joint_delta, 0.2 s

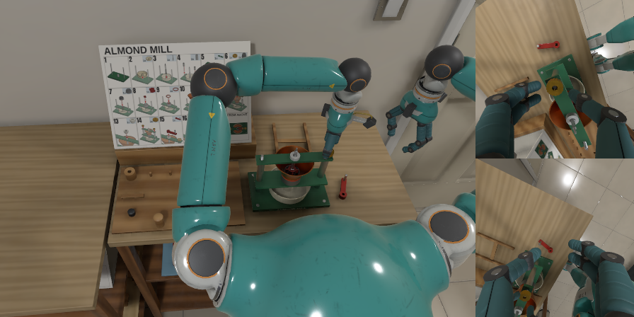R joints 120 97 -60 121 118 -104 -150, 394 -292 223, 0 0 -100, -90 -45 -1, 42, tips 0 -30 145, 12 29 147, -12 29 147. L joints 147 30 -85 90 -62 85 -119, 405 -109 198, 3 -1 -100, -88 48 -3, 42, tips 0 30 145, 12 -29 146, -12 -29 147. Torso joints 370. Base. Camera -191 207 890, 63 -8 -77, -9 -100 2

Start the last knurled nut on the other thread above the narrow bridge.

Rt500500500i500500500m500500500 L538522503484540526587501t500500500i500500500m500500500 B500500500
